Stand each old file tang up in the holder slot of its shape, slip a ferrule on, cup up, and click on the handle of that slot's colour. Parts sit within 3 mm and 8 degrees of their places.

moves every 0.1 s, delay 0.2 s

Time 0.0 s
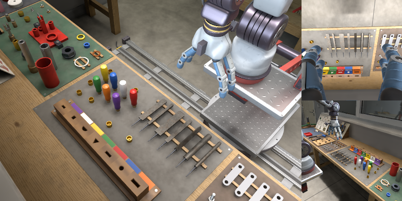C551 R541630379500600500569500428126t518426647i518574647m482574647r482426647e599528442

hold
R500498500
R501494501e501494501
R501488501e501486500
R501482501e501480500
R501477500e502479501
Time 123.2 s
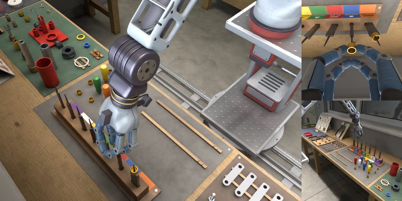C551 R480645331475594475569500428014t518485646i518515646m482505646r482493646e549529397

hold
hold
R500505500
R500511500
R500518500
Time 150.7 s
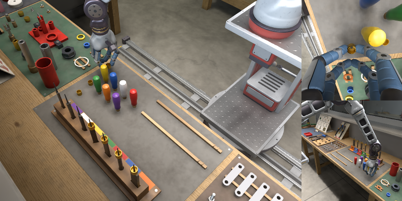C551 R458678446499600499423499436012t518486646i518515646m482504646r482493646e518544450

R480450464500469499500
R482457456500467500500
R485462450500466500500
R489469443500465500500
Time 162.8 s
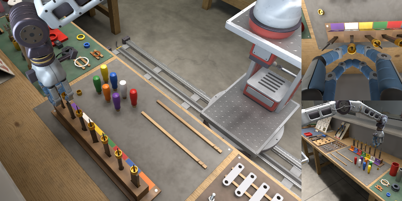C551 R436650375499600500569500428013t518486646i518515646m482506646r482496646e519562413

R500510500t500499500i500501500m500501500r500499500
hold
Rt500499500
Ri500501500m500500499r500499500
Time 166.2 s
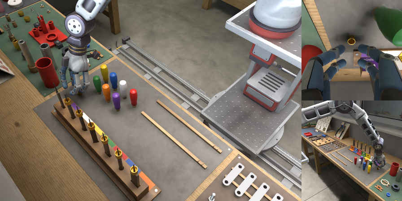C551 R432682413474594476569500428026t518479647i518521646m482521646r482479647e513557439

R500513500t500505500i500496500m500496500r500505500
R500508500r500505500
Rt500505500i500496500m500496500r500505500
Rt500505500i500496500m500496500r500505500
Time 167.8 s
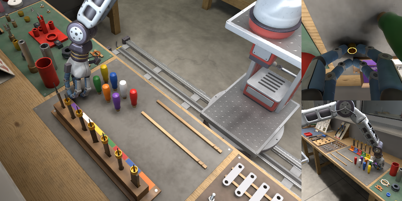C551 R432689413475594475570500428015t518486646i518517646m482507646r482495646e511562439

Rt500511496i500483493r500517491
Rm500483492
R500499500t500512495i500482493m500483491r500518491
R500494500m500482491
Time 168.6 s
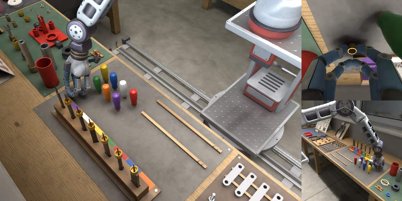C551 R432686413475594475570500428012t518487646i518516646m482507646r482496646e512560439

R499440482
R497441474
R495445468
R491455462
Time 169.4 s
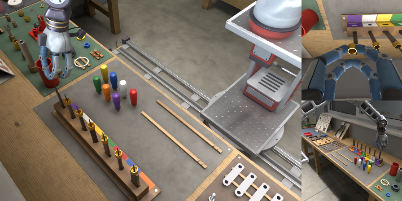C551 R429643393475594476569500428012t518487646i518516646m482507646r482496646e524539430

R498501497
hold
hold
R501502501
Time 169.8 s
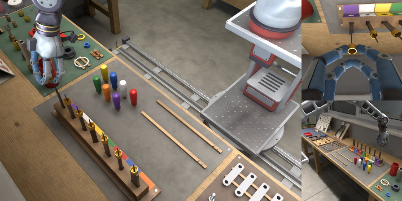C551 R426642387474594476569500428012t518487646i518516646m482507646r482496646e522542427

R501504501
R500506501
R500507501
R501507500
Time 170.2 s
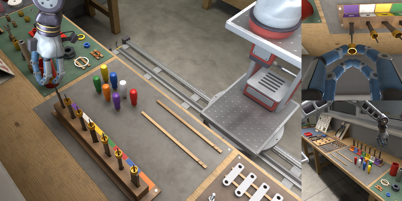C551 R426643387474594476569500428012t518487646i518516646m482507646r482496646e522543427

R501506500
R500504500
hold
hold
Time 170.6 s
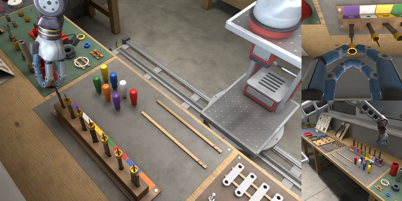C551 R426645388474594476569500428012t518487646i518516646m482507646r482496646e522544427

hold
R500505500
R500511500
R500518500
R500521500t500509496i500486495m500486493r500514493
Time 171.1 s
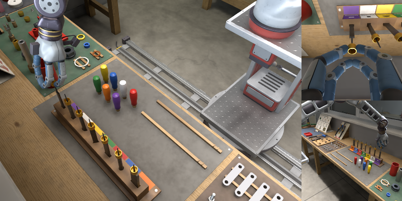C551 R426646388474594476569500428012t518487646i518516646m482507646r482496646e521544427

R500517500t500503499i500495499m500495498r500505498
R500510500t500499500i500501500m500501500r500499500
hold
R500501500t500499500
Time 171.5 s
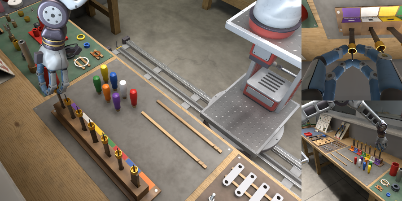C551 R426654388474594476569500428013t518487646i518516646m482507646r482496646e519549427

Ri500501500m500501500r500499500
Rt500497500i500503500m500502500r500498500
Rt500493500i500507500m500508500r500492500
Rt500492500i500508500m500513500r500486500
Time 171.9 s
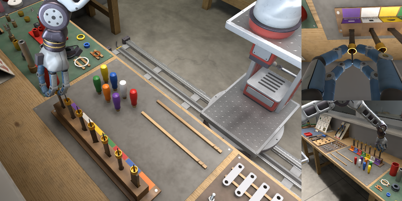C551 R426655388474594476569500428017t518485646i518518646m482509646r482494646e519549427

Rt500495500i500505500r500486500
Rt500499500i500502500
R500499500i500499500
R500494500i500498500
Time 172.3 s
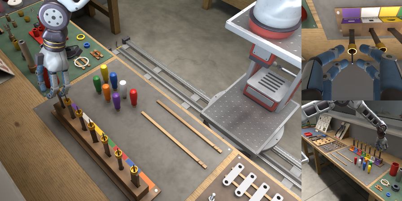C551 R426655388474594476569500428032t518477646i518525646m482520646r482482646e519549427

R501488500i500497500
R506478501
R514472503501500499500t500501500i500499500m500499500r500501500
R529478506502500498500t500504500i500497500m500497500r500503500
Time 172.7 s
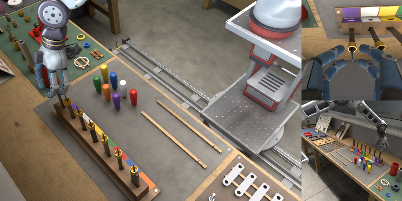C551 R426653388474594476569500428030t518477646i518524646m482522646r482478646e520547427

R542490508503500497500t500502499i500496499m500496499r500504499
R551502509504500496500t500507498i500490497m500490497r500510497
R554512510504500495500t500501500i500499500m500499500r500501500
R553521510504499495500t500502500i500498500m500497500r500503500
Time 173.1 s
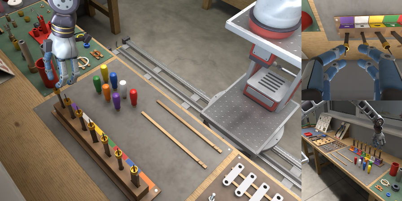C551 R441644391477595479569501428023t518480646i518520646m482519646r482481646e530531428

R551525509504499495500t500498502i500503502m500504502r500496502
R546530508504500495500
R539532508503500496500t500499501
R526528505502500497500m500501500r500499500
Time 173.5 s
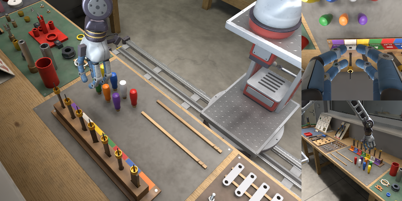C551 R461652394483597484570500428019t518482646i518517646m482516646r482484646e534526427

R514519502
R506510501501500499500
hold
hold
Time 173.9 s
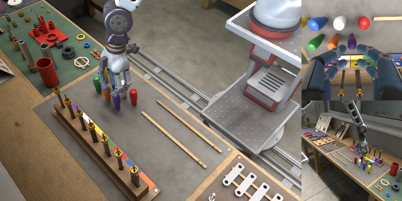C551 R473664397486598487569500428021t518481647i518519647m482519647r482481646e534527425

hold
R499506500
R500513500
R500521500
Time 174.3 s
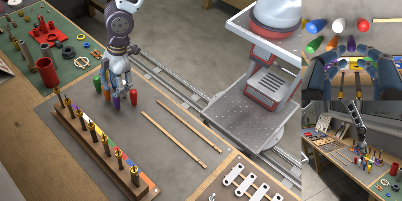C551 R474665397487598487569500428021t518481647i518519647m482519646r482481646e534528425

R500525501t500503499i500498500m500499500r500501500
R500522501t500506499i500495500m500495500r500505500
R500513501
R500505500t500504500i500495500m500495500r500505500
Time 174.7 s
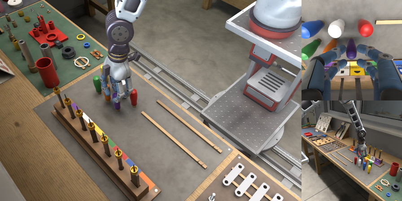C551 R474673397487598487569500428020t518482647i518518647m482519646r482481646e530533424

Rt500504500i500495500m500495500r500505500
Rt500504500i500495500m500495500r500505500
Rt500504500i500495500m500495500r500505500
Rt500504500i500495500m500495500r500505500
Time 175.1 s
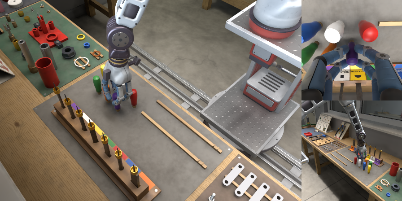C551 R473676397487598487569500428008t518488646i518513647m482513647r482487647e528536423

Rt500504501i500494500m500498500r500505500
Rt500501500i500498499m500498499r500502499
Rt500507496i500487494m500487494r500513494
Rt500515491i500476486m500475486r500524486
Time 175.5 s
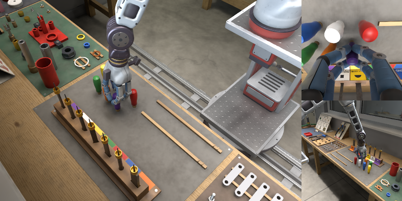C551 R473676397487598487569500428000t518493647i518508647m482509647r482491647e528536423

Rt500520488i500470480m500469481r500530481
Rm500472482
Rt499519489i500470481m500472482r500529482
hold
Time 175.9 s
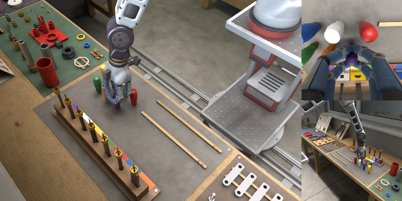C551 R474676397487598487569500428000t519495645i518505646m482505645r482494645e528536423

hold
R499495500
R499489500
R497478500
R492467499
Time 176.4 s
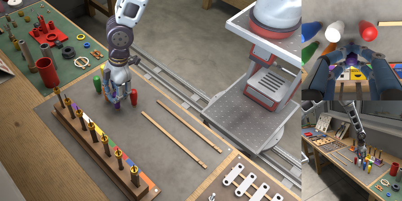C551 R473675397487598487569500428000t519495645i518505646m482504645r482494645e528535423

R483458499500500501500
R476454500
R469454499
R464456499
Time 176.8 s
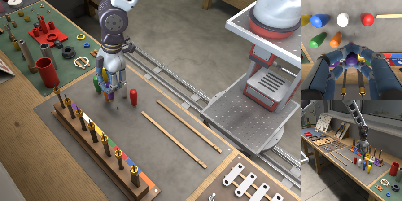C551 R469660397487598487569500428000t519495645i518505646m482504645r482494645e533528426

R461459498
R460460497
R458464494
R457467492
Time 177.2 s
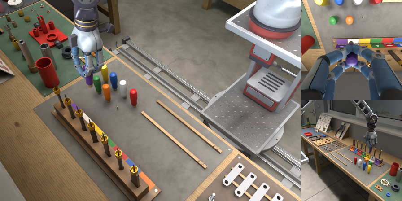C551 R451639396487598488569500428000t519495645i518505646m482504645r482494645e533526429

R458476490
R463483489
R473491490
R483496492
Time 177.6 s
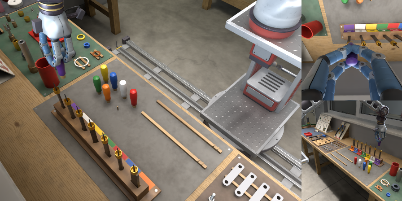C551 R435628393487598488569500428000t519495645i518505646m482504645r482494645e528533428

R492500495
hold
hold
hold
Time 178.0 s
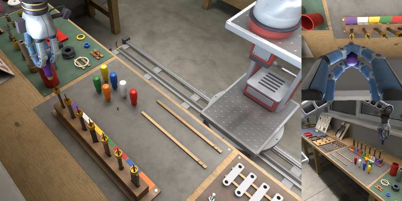C551 R429627390487598488569500428000t519495645i518505646m482504645r482494645e523542426

R500503500500500499500
R500507500501500498500
R500512500502500497500
R500515499501500497500
R500520500501500497500
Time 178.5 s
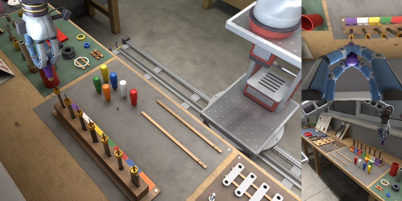C551 R429628390488599488569500428000t519495645i518505646m482504645r482494645e523543426

R500524501
R500530500502500499500
R500534500503500498500
R500537499505500496500
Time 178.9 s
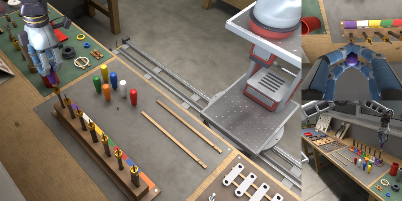C551 R429636390492599490569498428000t519495645i518505646m482504645r482494645e520549425

R501538499505500496500
R500536499505500497500
R500527500504500497500
R500520500
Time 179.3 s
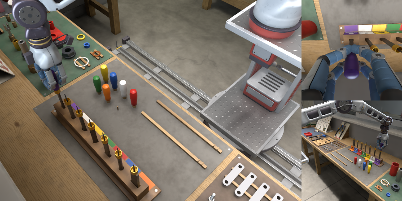C551 R429652390497600496569499428000t518495645i518505646m482504645r482495645e516561422

R500515500
R500512500
R500515500
R501516501
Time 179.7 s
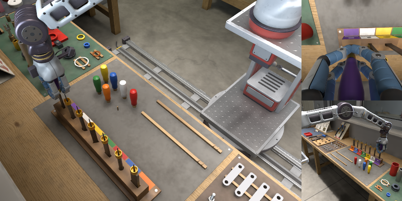C551 R429660390499600500569500428000t518495645i518505646m482504645r482495645e514570420

R502517501t500513493i500479488m500480489r500520488
Rt500506497i500489494m500490495r500511494
R503516501500500499500t500499500i500499499m500500499r500501499
R503511501499500500500i500499499r500501499
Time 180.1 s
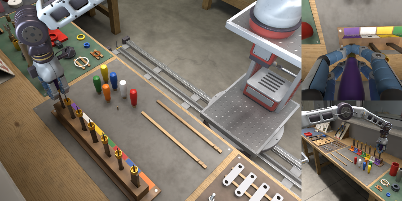C551 R428661390498600499569501428000t518495645i518505646m482505645r482494645e514570420

R503503501498500501500t500500499m500500499r500501499
R502490501497500503500
R501477502495500505500
R501467502494500506500t500498501i500501501m500502501r500498501
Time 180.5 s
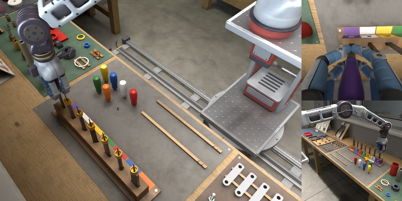C551 R429660390497600497569500428000t518492645i518506646m482507645r482493645e514567421

R501466501495500506500t500500501i500500501m500501501r500500501
R500473500496500505500m500500501
R500481500497500503500t500502501m500499501r500502501
R500490500498500501500t500503500i500498500m500498501r500503500
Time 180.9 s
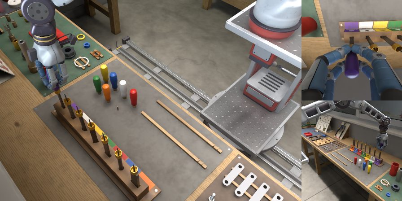C551 R429647390488599490569501428000t518491646i518507647m482508646r482492646e518552424

Rt500499500i500499500m500501500r500501500
Rt500508496i500486493m500487494r500514493
Rt500517491i500474485m500476486r500525485
Rt500522487i500468479m500469480r500531479
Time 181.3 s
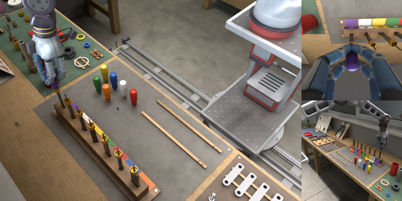C551 R429643390487598487569500428000t519493646i518506647m482507646r482493647e520548425

Rm500471481r500531480
Ri500469480m500471482r500530481
hold
R500502500
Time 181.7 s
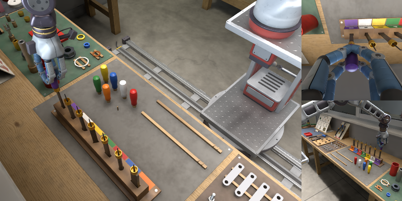C551 R429643390487598488569500428000t519495645i518505646m482505645r482495646e520548425

R500504500t499520489i500470481m500472483
R499506499t499512493i500479488m500481489r500520488
R499505499t499497499i500499497m500500498r500501497
Rt500487501i500513500m500513501r500487501
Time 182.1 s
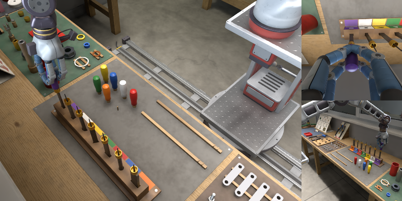C551 R429645390487598488569500428000t519495645i518505646m482505645r482495646e520548425

Rt500487501i500515501m500514501r500486501
Rt500489502i500515502m500512502r500487502
Rt500496501i500507501
Rr500498500
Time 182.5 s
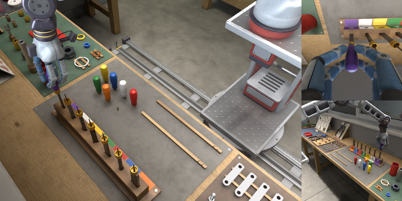C551 R429646390487598487569500428017t519482646i518516646m482516646r482484646e520549425

hold
hold
R500494500
R501486500
R502475501
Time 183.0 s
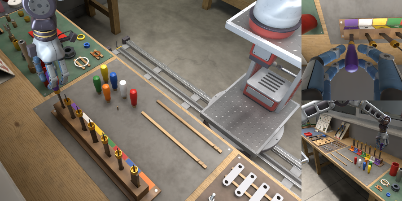C551 R429645390487598487569500428024t519480647i518520646m482520647r482480646e520549425

R505468502t500501500i500499500m500499500r500501500
R515472507
R527483512
R539499517
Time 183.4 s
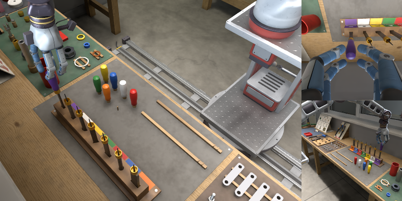C551 R431634391486598487569500428023t519480647i518520646m482519647r482481646e522543426

R547514520
R550525522
R551531522
R550535522
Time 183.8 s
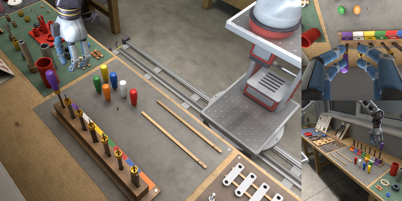C551 R448636398486598487569500428022t519481647i518519646m482519646r482481646e532528430

R548537521
R543541518
R537541515
R525533511
